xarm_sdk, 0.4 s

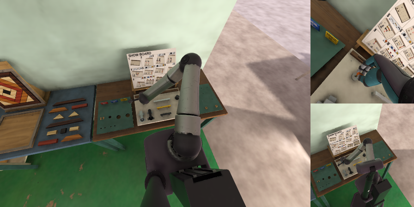R 512 148 943, 1 -3 -100, 100 5 1, 0, tips 15 37 124, 24 52 125, 5 51 125, -10 43 55, -22 42 51. Base. Head -12 60. Camera 8 141 1752, 49 -10 -87, -20 -98 0
arm.set_servo_cartesian([512.4, 147.5, 943.0, 179.7, 1.9, 92.8])
arm.set_gripper_position(0)
arm.move_thumb(15.5, 36.6, 124.1)
arm.move_index(24.5, 52.2, 125.1)
arm.move_middle(5.4, 50.8, 125.3)
arm.move_ring(-10.1, 43.4, 55.4)
arm.move_little(-22.1, 42.3, 50.9)
base.move(0.0, 0.0, 0.0)
head.move(-11.5, 60.1)

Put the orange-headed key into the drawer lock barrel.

arm.set_servo_cartesian([512.4, 147.5, 937.1, 179.8, 1.9, 93.1])
arm.move_thumb(17.3, 51.9, 118.2)
arm.move_index(22.2, 44.7, 122.1)
arm.move_middle(5.7, 42.1, 121.1)
arm.move_ring(-10.2, 43.7, 55.2)
arm.move_little(-21.8, 42.3, 50.9)
